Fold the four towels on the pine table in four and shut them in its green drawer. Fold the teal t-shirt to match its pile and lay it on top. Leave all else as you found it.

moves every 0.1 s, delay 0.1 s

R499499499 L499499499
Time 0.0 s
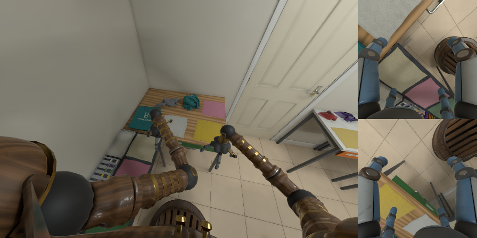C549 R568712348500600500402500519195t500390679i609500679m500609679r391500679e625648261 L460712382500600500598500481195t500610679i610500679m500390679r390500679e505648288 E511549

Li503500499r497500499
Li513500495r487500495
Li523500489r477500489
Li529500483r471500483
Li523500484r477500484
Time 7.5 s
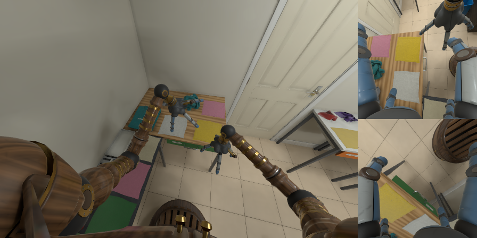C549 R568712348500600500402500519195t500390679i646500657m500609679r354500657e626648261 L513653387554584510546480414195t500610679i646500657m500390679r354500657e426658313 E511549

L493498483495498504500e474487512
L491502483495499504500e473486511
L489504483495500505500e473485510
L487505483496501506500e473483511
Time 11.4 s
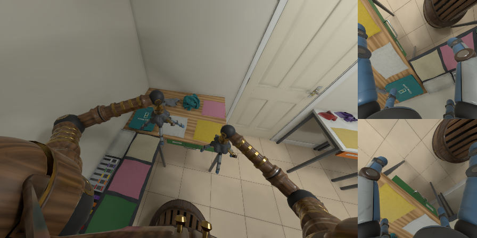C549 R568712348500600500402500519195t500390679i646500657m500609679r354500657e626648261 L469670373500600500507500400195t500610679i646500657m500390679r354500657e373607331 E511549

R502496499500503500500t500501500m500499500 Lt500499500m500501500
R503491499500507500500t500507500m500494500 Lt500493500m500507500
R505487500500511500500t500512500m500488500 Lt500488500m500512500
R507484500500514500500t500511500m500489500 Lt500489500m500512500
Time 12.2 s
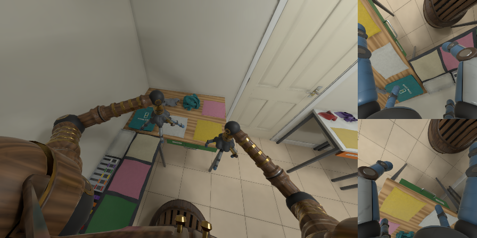C549 R573702348500600500412500548164t500407679i646500657m500591679r354500657e627648261 L469670373500600500508500400164t500593679i646500657m500410679r354500657e373607331 E511549

R508482501500515500500t500507500m500489500e514483509 Lt500493500m500511500
R508482500500515500500t500508500m500489500e514483509 Lt500492500m500511500
R508482500500515500500t500508500m500489500e514483509 Lt500492500m500511500
R507483500500515500500t500508500m500489500e514482509 Lt500492500m500512500
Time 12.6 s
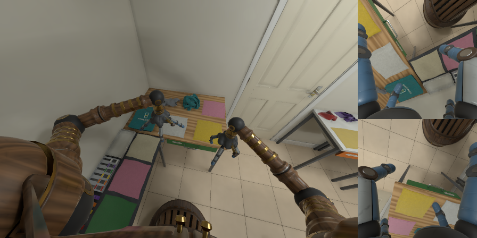C549 R576695349500600501426500568142t500415679i646500657m500577679r354500657e634641263 L469670373500600500508500400142t500585679i646500657m500423679r354500657e373607331 E511549

R507483500500515500500t500508500m500489500e514482509 Lt500492500m500512500
R507482500500515500500t500508500m500488500e514481509 L500499499t500492500m500512500
R507482500500515501500t500508500m500488500e513480509 Lt500492500m500512500
R507482500499514501500t500508500m500488500e513479508 Lt500492500m500512500
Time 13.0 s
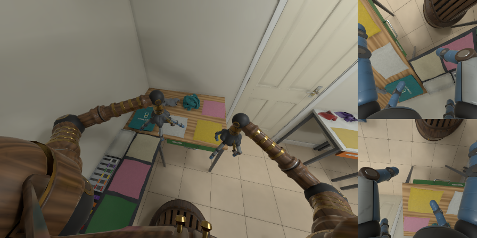C549 R579687350501600501444500583119t500425679i646500657m500564679r354500657e640632266 L469670373500600500508500400119t500575679i646500657m500437679r354500657e373607331 E511549

R508482500499514500500t500511500m500487500e513478508 Lt500489500m500512500
R508482500500515500500t500512500m500487500e513478508 Lt500488500m500513500
R507482500500515500500t500512500m500487500e513478507 Lt500488500m500513500
R507481500500515500500t500513500m500487500e512476508 Lt500487500m500513500
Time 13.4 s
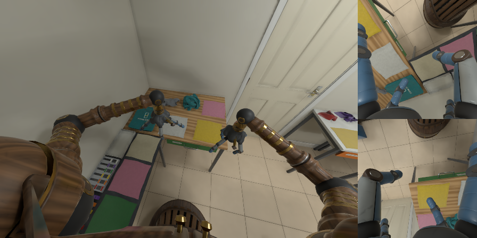C549 R583679350501600500465500594091t500438679i646500657m500549679r354500657e646623268 L469670373500600500508500400091t500562679i646500657m500451679r354500657e373607331 E511549

R507481501500515500500t500513500m500487500e512475507 Lt500487500m500513500
R507483500500515501500t500513499m500487499e511476506 Lt500487500m500513500
R506486500500512501500t500513499m500487499e509480504 Lt500487500m500513500
R504490499500508500500t500513500m500494500e506485504 Lt500487499m500506499
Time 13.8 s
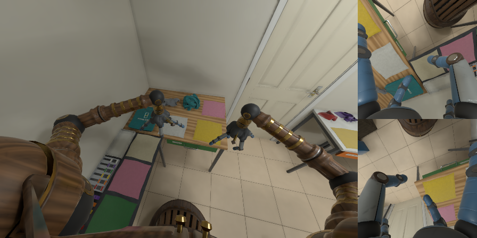C549 R585672351500600500487500599060t500454679i646500657m500534679r354500657e651613270 L469670373500600500508500400060t500545679i646500657m500466680r354500657e373607331 E511549

R502494499500504500500t500511500m500495500e503492503 Lt500487499m500505499
Rt500511500 Lt500488500
Rt500502499i500500501m500494498r500500501 Lt500497498i498500502m500510496r502500502
Rt500507496i496500503m500485493r504500503 Lt500499500i499500500m500501500r501500500
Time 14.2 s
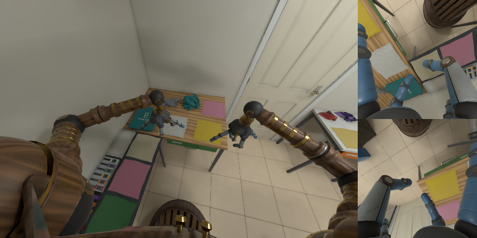C549 R586670351500600500493500600039t500469679i646500657m500528679r354500657e652611270 L469670373500600500508500400037t500530679i646500657m500473679r354500657e373607331 E511549

Rt500504500i500500501m500499500r500500501 Lt500499500i499500500m500501500
Rt500504499i499500501m500497498r501500501 Lt500491498i498500502m500507497r502500502
Rt500507497i495500504m500492496r505500504 Lt500500501i502500499m500498501r497500497
R499499498t500500501i501500499m500505502r499500499 Lt500500501m500499500
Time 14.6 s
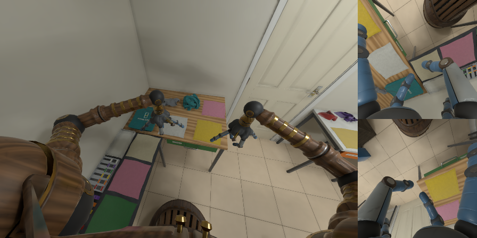C549 R586670351500600500493500600028t500473677i645500658m500521676r355500658e652611270 L469670373500600500508500400027t500526677i645500658m500479676r359500662e373607331 E511549

Rt500500501i501500500m500500501r499500500 Lt500502502m500494503r495500496
Rt500495504i504500496m500510505r496500496 Lr497500497
Rt500499501 Lt500499500r496500496
Ri501500499r499500499 Lr498500498
